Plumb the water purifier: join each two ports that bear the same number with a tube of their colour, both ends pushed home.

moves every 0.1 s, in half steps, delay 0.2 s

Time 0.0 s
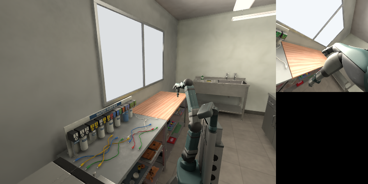C514 R592580570491588547492452587096t515488623i521606624m504606625e608629484

hold
Rm500498500
Ri498500500m500481499
Ri496500500m500456485
Ri495500500m501444462
Rm502458456
Ri498500500m502481468
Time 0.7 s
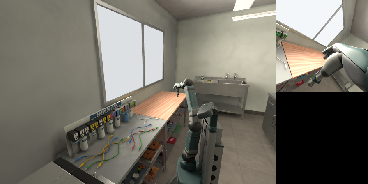C514 R592580570491588547492452587081t515488623i518606624m504563611e608629484

hold
Rm501498493
Rm500500495
R500498500
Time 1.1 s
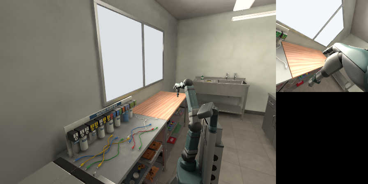C514 R592580570491588547492452587072t515488623i516605624m506544578e608629484

R500494500e500494500
R500486500e500486500
R500478500e501478497
R500472500e501472497
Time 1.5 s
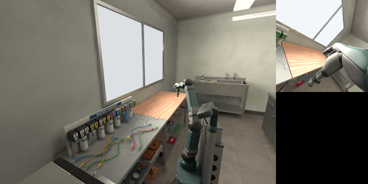C514 R592578570491588547492452587072t515488623i516605624m506544575e608628484

R500466500e501466497
R500460500e500460500
R500454500e501456504
R500448500e499454513
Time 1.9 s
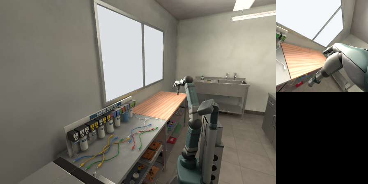C514 R592573570491588547492452587072t515488623i516605624m506544575e608623484

R501448502e497454514
R499452503e498454508
R500454500e499454503
R500456500e500456500
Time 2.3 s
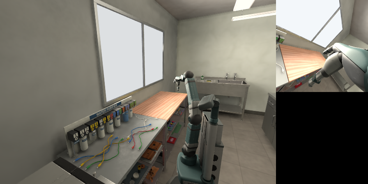C514 R593561570491588547492452587072t515488623i516605624m506544575e608611487

R500456500e500456500
R500456500e500456500
R500458500e501456497
R500458500e500456500
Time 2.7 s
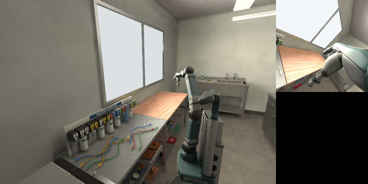C514 R592552570491588547492452587072t515488623i516605624m506544575e608602487

R500458500e500458500
R500458500e500458500
R500458500e501458497
R500454500e500456500
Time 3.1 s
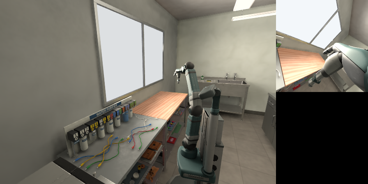C514 R592543570491588547492452587072t515488623i516605624m506544575e608594487

R500456500e501456497
R500458500e501456497
R500458500e501458497
R500458500e501456497
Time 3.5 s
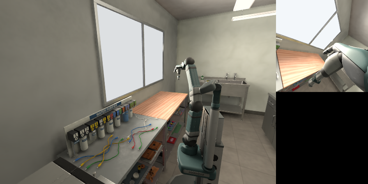C514 R592534570491588547492452587072t515488623i516605624m506544575e608585487

R499454503e499456503
R500454500e500454500
R500454500e499454503
R500456500e500456500
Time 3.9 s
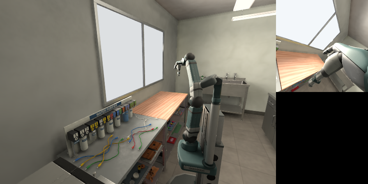C514 R592525570491588547492452587072t515488623i516605624m506544575e608576487

R500456500e500456500
R500458500e501456494
R500456500e501456497
R500454500e499456503
